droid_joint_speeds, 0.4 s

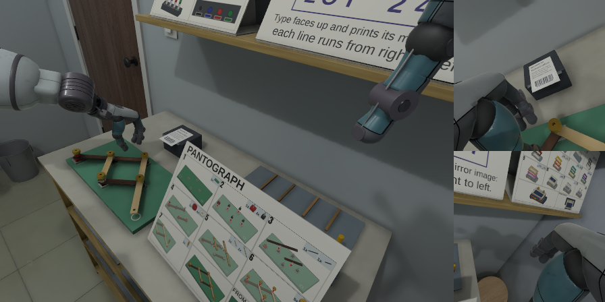R joints 149 38 -81 117 -92 115 -78, 590 -99 522, 0 -1 -100, 87 -50 0, 119, tips 21 -14 152, 30 130 154, 6 130 155. L joints 97 111 -87 124 54 -47 59, 480 643 110, 2 0 -100, -88 -47 -2, 32, tips 21 -32 153, 33 -84 154, 9 -84 154. Torso joints 434. Base. Camera 334 -136 609, 48 66 -58, 83 -56 6

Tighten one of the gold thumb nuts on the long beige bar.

[0.00, 0.00, 0.00, 0.00, 0.00, 0.00, 0.00, 0.00, 0.000, 0.000, 0.000, 0.000, 0.000, 0.000, 0.000, 0.000, 0.000, 0.01, -0.36, 0.05, 0.06, -0.27, -1.02, 1.30, 0.73, 0.000, 0.000, 0.000, 0.000, 0.000, 0.000, 0.000, 0.000, 0.000, 0.000, 0.000, 0.000, 0.000]
